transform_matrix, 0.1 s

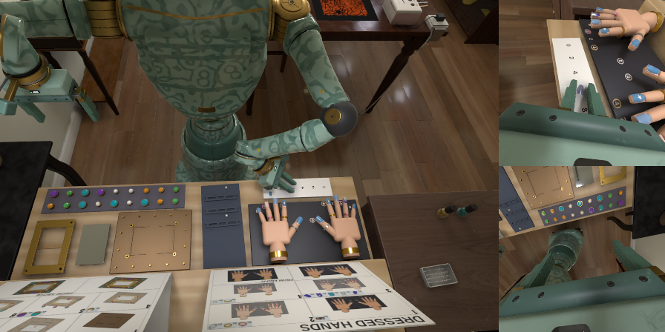R 357 -295 1142, -1 1 -100, 1 -100 -1, 110. L 400 282 806, 29 73 -62, 93 -37 0, 20. Base. Camera 784 75 1682, -47 7 -88, 5 100 5
right matrix: 1.000 0.013 -0.013 0.357 0.013 -1.000 0.009 -0.295 -0.013 -0.010 -1.000 1.142; gripper: 0.110
left matrix: 0.231 0.928 0.293 0.400 0.571 -0.373 0.731 0.282 0.788 -0.002 -0.616 0.806; gripper: 0.020
base: 0.000 0.000 0.000

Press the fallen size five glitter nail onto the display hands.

right matrix: 1.000 0.013 -0.013 0.357 0.013 -1.000 0.009 -0.295 -0.013 -0.009 -1.000 1.142
left matrix: 0.227 0.931 0.285 0.400 0.587 -0.365 0.723 0.282 0.777 0.003 -0.629 0.811
